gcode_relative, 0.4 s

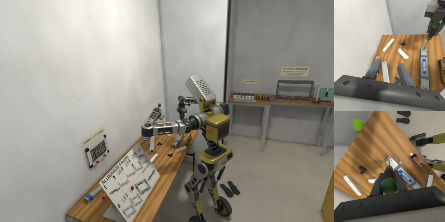R 468 -99 187, 0 0 -100, -100 3 0, 28. L 472 192 290, 65 -45 -62, -75 -54 -39, 48. Base. Camera -946 1119 1061, 74 -54 -39, -61 -79 -6

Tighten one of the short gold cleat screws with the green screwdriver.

T1 G91 G1 X0.1 Y-0.1 Z-0.3 A0.1 B0.0 C-7.3 S0.0
